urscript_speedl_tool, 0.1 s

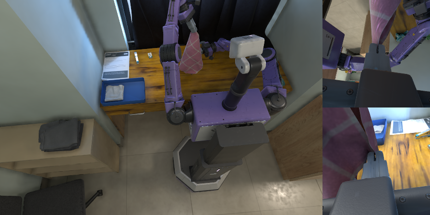R 183 974 941, -96 11 -25, -25 0 97, 2. L 154 732 888, 49 82 -29, 52 -1 86, 2. Base. Camera 1179, -4 88 47, 100 4 0

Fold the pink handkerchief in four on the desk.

speedl(in_tool([0.007, -0.012, -0.040, 0.00, -0.43, -0.01]), a=5) # right
rq_move(255) # right
speedl(in_tool([0.038, -0.018, 0.017, 0.10, 0.15, 0.66]), a=5) # left
rq_move(254) # left
set_base([0.000, 0.000, 0.00])
